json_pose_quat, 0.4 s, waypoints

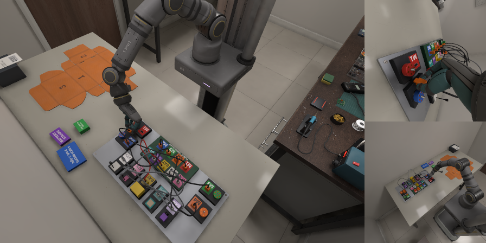R 562 36 47, 43 3 -90, -17 98 -5, 5, tips 13 26 104, 13 50 105, 6 38 53. Base. Camera 748 437 696, -45 -36 -82, -67 74 5
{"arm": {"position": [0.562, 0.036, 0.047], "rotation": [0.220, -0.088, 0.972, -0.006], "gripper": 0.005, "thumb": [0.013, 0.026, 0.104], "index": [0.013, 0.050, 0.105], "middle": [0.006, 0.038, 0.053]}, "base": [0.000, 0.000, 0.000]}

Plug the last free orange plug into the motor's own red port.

{"arm": {"position": [0.557, 0.034, 0.031], "rotation": [0.204, -0.081, 0.976, -0.002], "gripper": 0.000, "thumb": [0.015, 0.046, 0.097], "index": [0.017, 0.030, 0.096]}}
